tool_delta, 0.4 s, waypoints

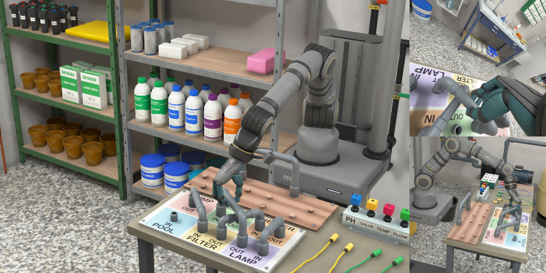R 66 789 1327, 18 98 7, -93 19 -32, 14, tips 14 24 105, 19 50 105, 4 51 105. Base. Camera 1752, 0 42 91, 100 0 0

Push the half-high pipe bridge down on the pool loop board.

R500500500500500500503t500499500i500501500m500502500
